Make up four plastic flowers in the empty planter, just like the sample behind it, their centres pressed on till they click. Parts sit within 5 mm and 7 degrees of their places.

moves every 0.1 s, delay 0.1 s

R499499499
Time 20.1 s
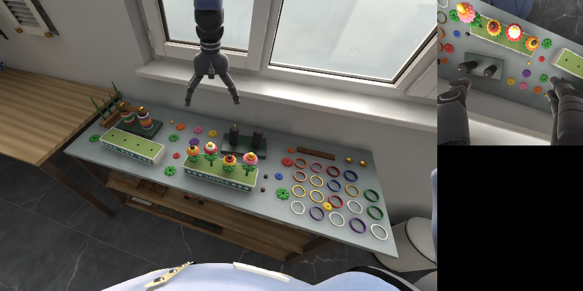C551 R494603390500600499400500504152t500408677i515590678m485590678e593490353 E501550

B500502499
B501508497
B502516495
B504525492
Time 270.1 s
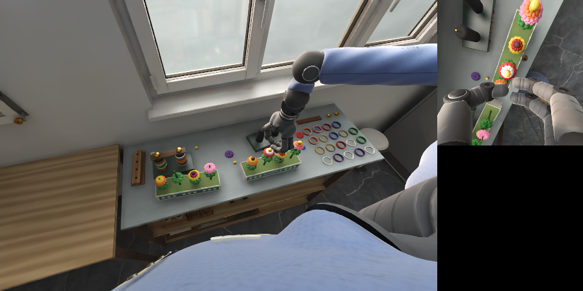C556 R554663361496600498553500415003t500486658i515513659m485510659e658552341 E485555

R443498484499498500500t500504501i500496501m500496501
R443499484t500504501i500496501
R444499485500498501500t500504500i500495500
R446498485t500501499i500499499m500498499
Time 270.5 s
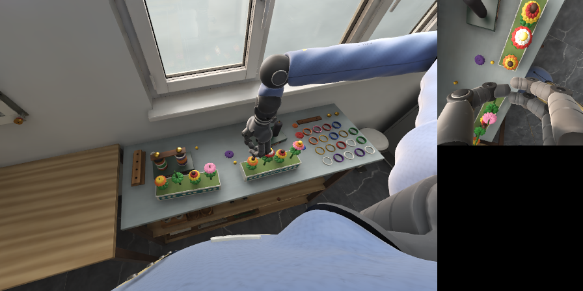C556 R530663355496600497556500417000t500490659i515508660m485507660e637555360 E485555

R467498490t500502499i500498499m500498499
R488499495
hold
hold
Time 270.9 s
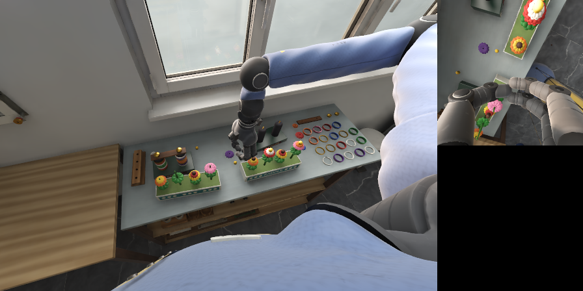C556 R522663353496600497556500417000t500491658i515507659m485506660e629556366 E485555

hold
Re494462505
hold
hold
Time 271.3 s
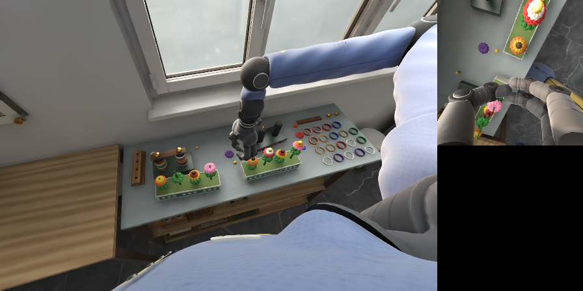C556 R522663353496600497556500417000t500491658i515507659m485506660e629556366 E485555

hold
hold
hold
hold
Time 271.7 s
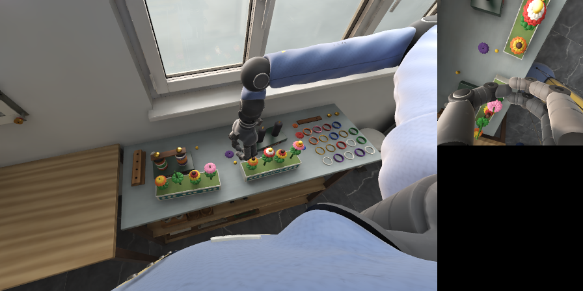C556 R522663353496600497556500417000t500491658i515507659m485506660e629556366 E485555

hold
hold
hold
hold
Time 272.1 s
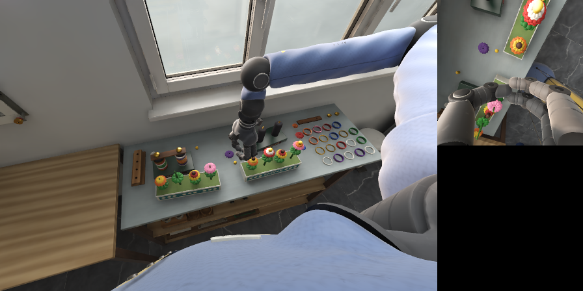C556 R522663353496600497556500417000t500491658i515507659m485506660e629556366 E485555

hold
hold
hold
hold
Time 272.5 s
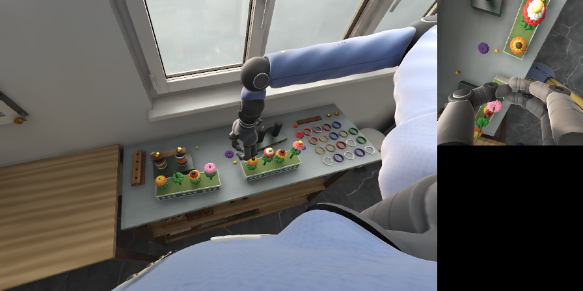C556 R522663353496600497556500417000t500491658i515507659m485506660e629556366 E485555

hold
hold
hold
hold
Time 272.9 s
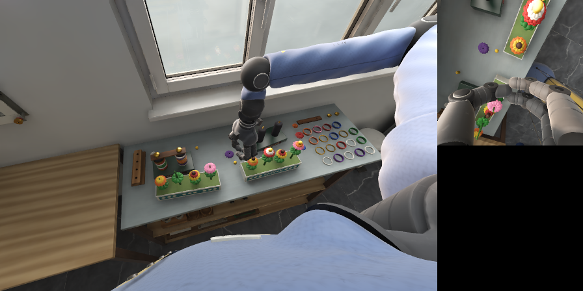C556 R522663353496600497556500417000t500491658i515507659m485506660e629556366 E485555

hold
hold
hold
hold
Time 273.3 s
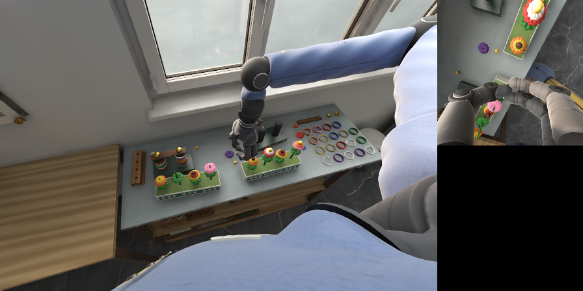C556 R522663353496600497556500417000t500491658i515507659m485506660e629556366 E485555

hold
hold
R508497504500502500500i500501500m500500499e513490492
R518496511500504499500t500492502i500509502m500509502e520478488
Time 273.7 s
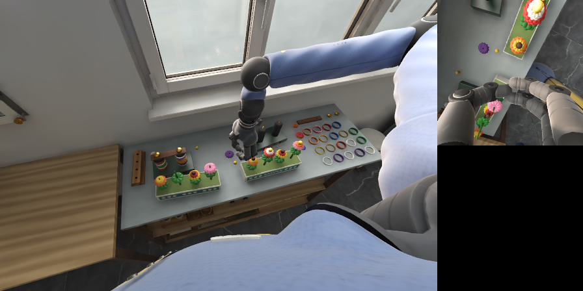C556 R523663354496600497555500417000t500491658i515507659m485506660e630555365 E485555

R530493518501505499500t500478504i500522503m500518502
R537492523501507499500t500473503i500524503m500524503
R542492526501508499500t500479501i500521501m500523501
R542492527501508499500
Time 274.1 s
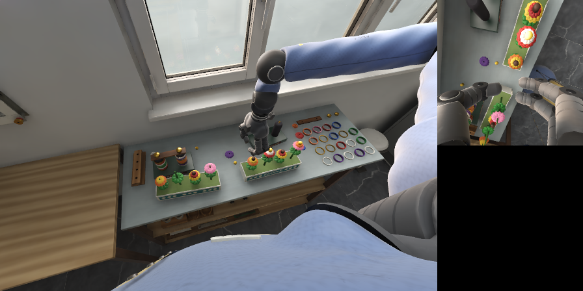C556 R538661363497600498547500412041t500466661i515531662m485529662e644550355 E485555

R542492528501508498500
R541491527501508498500t500499500i500502500
R541491527501509498500
R542491527501509498500
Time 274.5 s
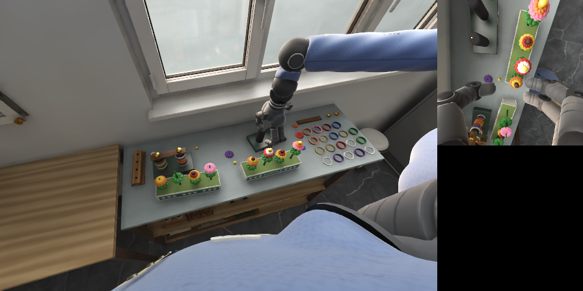C556 R556658375498600499536500407051t500462661i515536662m485536662e656549343 E485555

R540492525501508498500e520482477
R537493523501507499500e516481480
R530492520501506499500e511482485
R521493513501504499500e508487489
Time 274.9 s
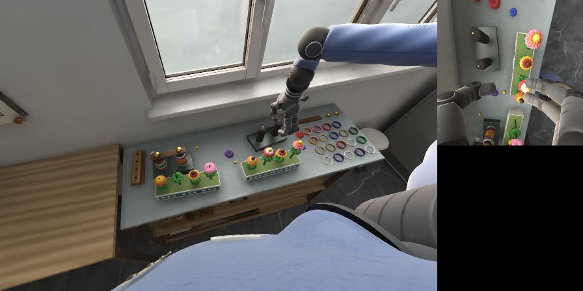C556 R571655385499600500526500403051t500463661i515536662m485536662e662543335 E485555

R508498504
R502498502
hold
hold
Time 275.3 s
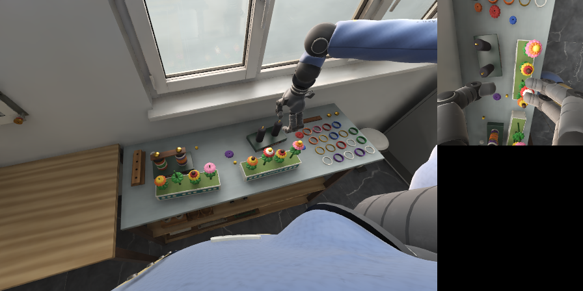C556 R574655387500600500525500403051t500463661i515536662m485536662e663541334 E485555

hold
hold
hold
R505499492t500497506i500508512m500508512
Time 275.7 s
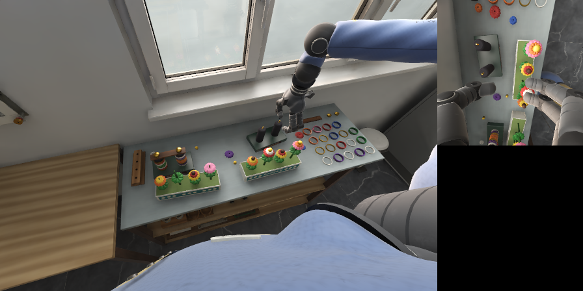C556 R574655387500600500525500403051t500463661i515536662m485536662e663541334 E485555

R512499485t500485515i500511514m500510514
R523502475t500480514i500518512m500518512
R530505467t500476508i500521505m500521505
R536508460t500475502i500529502m500529502
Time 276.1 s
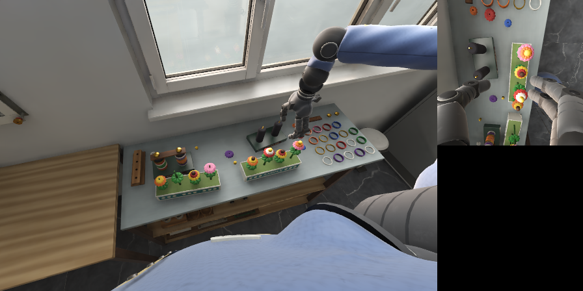C556 R581656380500600500525500403083t500446676i515552677m485552676e668542327 E485555

R538508458t500476500i500523501m500522501
R539509458i500516500m500516500
R538510459
R538511459
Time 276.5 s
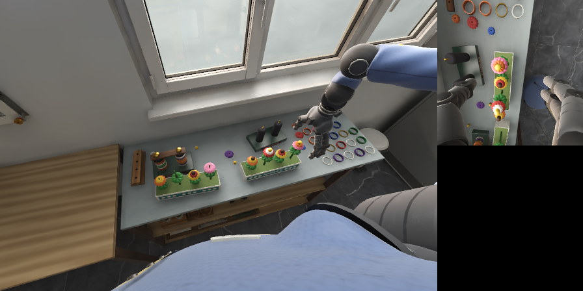C556 R598661361500600501525501403138t500419676i515579678m485579678e682550299 E485555

R538510459t500499500
R538511458e517513433
R538511459e513517432
R538513459
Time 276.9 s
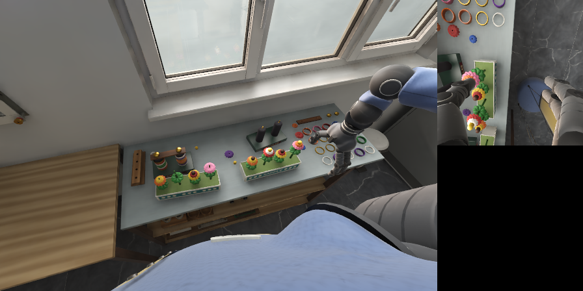C556 R615666344500600500525500403139t500418676i515580678m485580678e690555271 E485555

R537514460500501499500
R536516461e503510435
R532517465
R523517475e500496461
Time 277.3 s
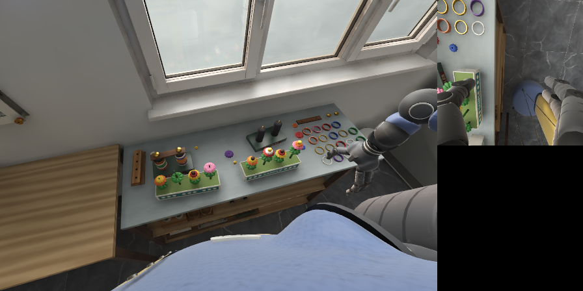C556 R629673328500600500525501403139t500418676i515580678m485580678e691560245 E485555

R514516484e500488482
R506509494e500491495
Re500498497
hold
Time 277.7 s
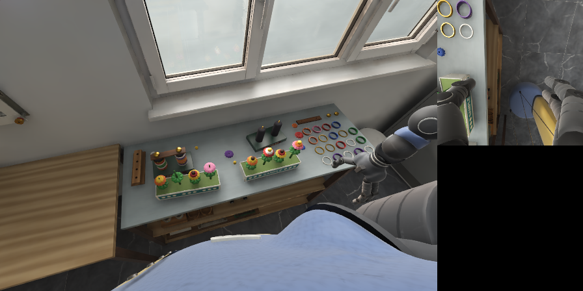C556 R633677324500600500525500403139t500418676i515580678m485580678e691557241 E485555

R498499499
hold
hold
hold
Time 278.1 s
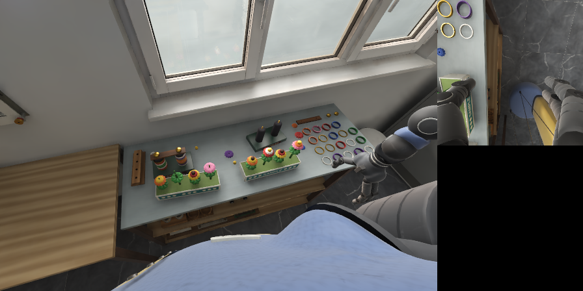C556 R633678324500600500525500403139t500418676i515580678m485580678e691557241 E485555

hold
hold
hold
R499499501
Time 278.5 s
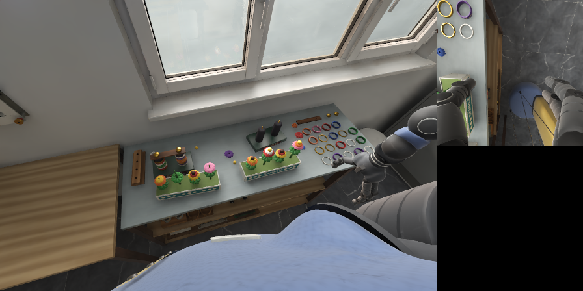C556 R633678324500600500525500403139t500418676i515580678m485580678e691557241 E485555

hold
hold
hold
R497503502500504502500e501493502
